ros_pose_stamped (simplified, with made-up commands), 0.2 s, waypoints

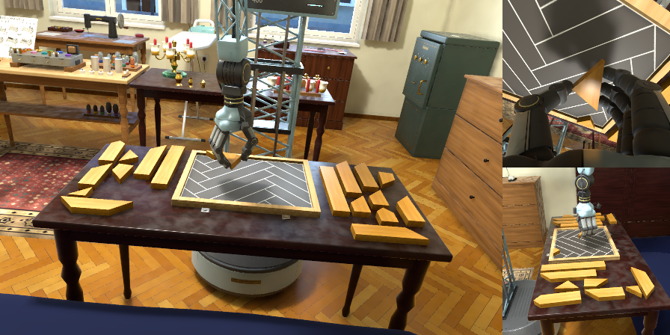R 523 -84 101, -3 6 -100, 39 -92 -7, 47, tips 0 -36 176, 30 34 178, 0 34 178, -30 34 178. Camera 1653 -26 612, -90 0 -43, -4 100 8
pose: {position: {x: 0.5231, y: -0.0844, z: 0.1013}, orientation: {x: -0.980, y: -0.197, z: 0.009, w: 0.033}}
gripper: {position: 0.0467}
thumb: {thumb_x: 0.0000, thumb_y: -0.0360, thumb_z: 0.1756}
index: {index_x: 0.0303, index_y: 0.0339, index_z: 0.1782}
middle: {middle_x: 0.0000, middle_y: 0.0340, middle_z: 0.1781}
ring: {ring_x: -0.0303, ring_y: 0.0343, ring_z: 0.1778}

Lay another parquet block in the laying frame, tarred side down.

pose: {position: {x: 0.4878, y: -0.0318, z: 0.0995}, orientation: {x: -0.970, y: -0.240, z: 0.014, w: 0.042}}
gripper: {position: 0.0317}
thumb: {thumb_x: 0.0000, thumb_y: -0.0260, thumb_z: 0.1731}
index: {index_x: 0.0303, index_y: 0.0287, index_z: 0.1770}
middle: {middle_x: 0.0000, middle_y: 0.0282, middle_z: 0.1764}
ring: {ring_x: -0.0303, ring_y: 0.0297, ring_z: 0.1769}
